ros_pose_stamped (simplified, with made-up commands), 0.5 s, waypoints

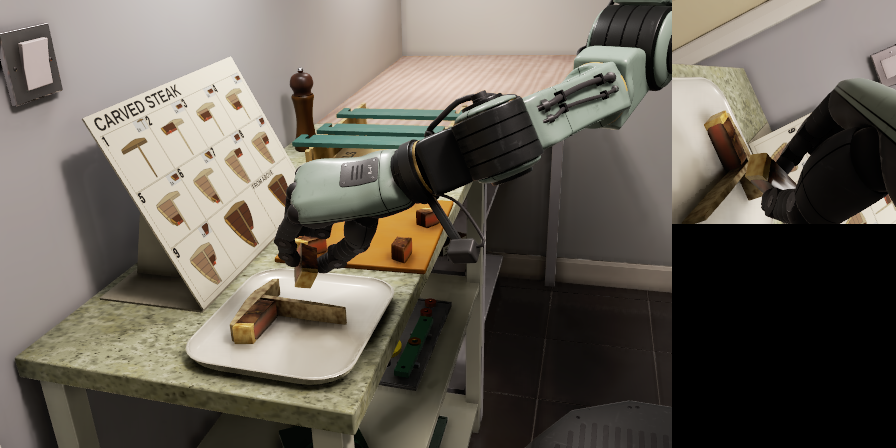R 465 448 82, 48 -32 -81, 85 39 35, 6, tips 20 38 148, 21 73 150, 8 54 76, -13 52 67. Camera 156 1116 437, 35 -85 -39, -93 -35 -7
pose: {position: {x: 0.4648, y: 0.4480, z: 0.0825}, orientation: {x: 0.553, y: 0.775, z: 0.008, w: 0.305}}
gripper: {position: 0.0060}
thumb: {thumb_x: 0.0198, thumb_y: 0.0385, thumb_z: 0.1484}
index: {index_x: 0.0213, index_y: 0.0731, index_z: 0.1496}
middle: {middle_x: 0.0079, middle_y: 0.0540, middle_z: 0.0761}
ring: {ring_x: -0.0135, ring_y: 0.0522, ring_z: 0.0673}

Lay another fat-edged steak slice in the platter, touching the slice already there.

pose: {position: {x: 0.4609, y: 0.4922, z: 0.0654}, orientation: {x: 0.684, y: 0.684, z: 0.006, w: 0.253}}
gripper: {position: 0.0000}
thumb: {thumb_x: 0.0206, thumb_y: 0.0451, thumb_z: 0.1462}
index: {index_x: 0.0219, index_y: 0.0673, index_z: 0.1483}
middle: {middle_x: 0.0078, middle_y: 0.0540, middle_z: 0.0760}
ring: {ring_x: -0.0135, ring_y: 0.0523, ring_z: 0.0673}
